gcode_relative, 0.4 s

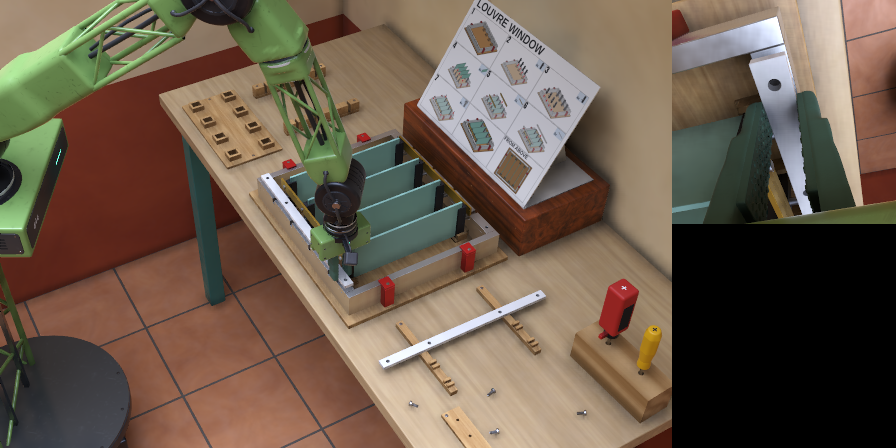R 794 -111 65, 0 0 -100, -87 -49 0, 19. Base. Camera 809 -1462 1493, -1 73 -69, 100 1 -1

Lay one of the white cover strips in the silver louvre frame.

G91 G1 X-0.6 Y-0.1 Z-8.9 A0.0 B0.0 C0.0 S0.0
